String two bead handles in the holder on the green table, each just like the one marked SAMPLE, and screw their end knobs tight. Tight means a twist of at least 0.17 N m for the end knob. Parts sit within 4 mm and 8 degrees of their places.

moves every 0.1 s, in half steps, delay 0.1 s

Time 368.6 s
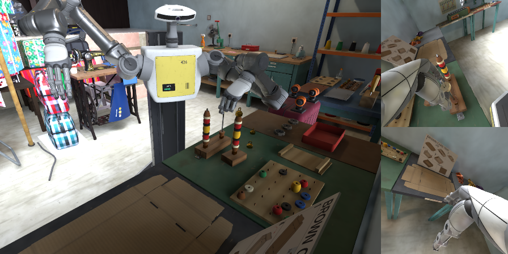C526 R398555433500600500535500406104t509490633i525612635m507613635r489613631e360483535 L537586464480597514558500581012t516469622i518429623m507453575r489455567e611592529

L501570503508500511500t499497499e485554531
L501578503t499498499e483554532
L501570503t499498499e486546529
L501550503t499498500
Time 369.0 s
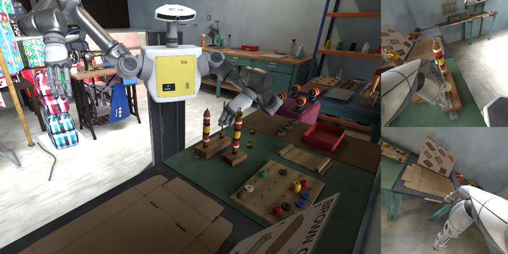C526 R398555433500600500535500406104t509490633i525612635m507613635r489613631e360483535 L537602464469593522558500582011t517468622i518429623m507453575r489455567e608603536

L501528503t499498500
Lt499498500
Lt499498500
Lt499498500
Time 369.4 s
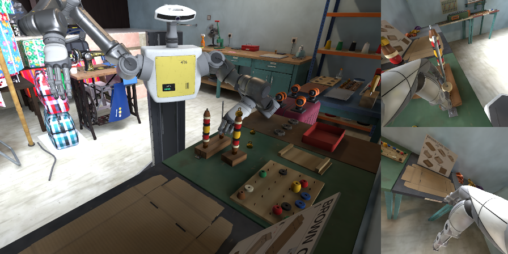C526 R398555433500600500535500406104t509490633i525612635m507613635r489613631e360483535 L537609464470593522558500582010t517468622i518429623m507453575r489455567e607607539

Lt499498500
Lt499499500i500501500
Lt500500499i500501500
Lt500501500i500499500
